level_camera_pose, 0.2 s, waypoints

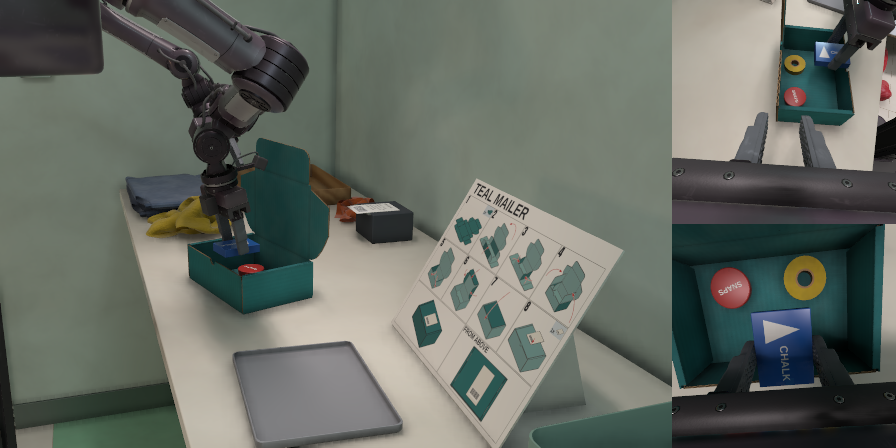R -193 432 1370, 17 98 11, 57 -1 -82, 54. L -232 318 1608, 42 67 -61, -82 0 -57, 32. Base. Camera 535, 0 27 96, 100 -1 0
R452608592517598511557499418054 L442580652542567439418500443032 B500500500

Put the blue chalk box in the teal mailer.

R451620597517598512557500418051 L442580652542567439418499443032
